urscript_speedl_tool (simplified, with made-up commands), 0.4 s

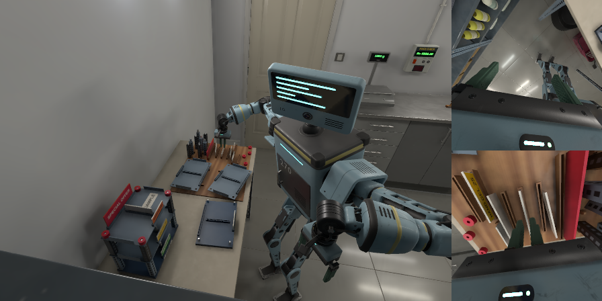R -25 949 1410, 0 100 0, -98 0 19, 14. L 276 715 410, 0 100 0, -37 0 93, 110. Base. Camera 1032, 0 58 82, 100 0 0

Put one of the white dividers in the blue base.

right: speedl(in_tool([-0.005, -0.001, 0.005, 0.01, 0.00, 0.00]), a=5)
right: rq_move(223)
left: speedl(in_tool([0.000, 0.000, 0.000, 0.00, 0.00, 0.00]), a=5)
left: rq_move(0)
set_base([0.000, 0.000, 0.000])
